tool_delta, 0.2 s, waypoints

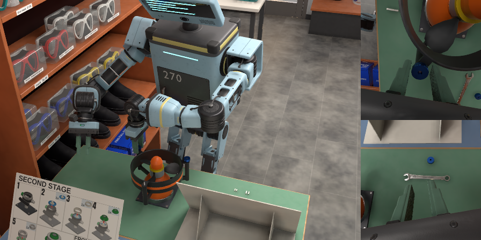R -400 1058 1357, -4 81 -59, -100 0 7, 24. L -184 1088 1421, 0 100 0, -41 0 -91, 33. Base. Camera 1259, 0 56 83, 100 1 0

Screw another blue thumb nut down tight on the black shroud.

R500500500 L500500500501500443500 B500500500
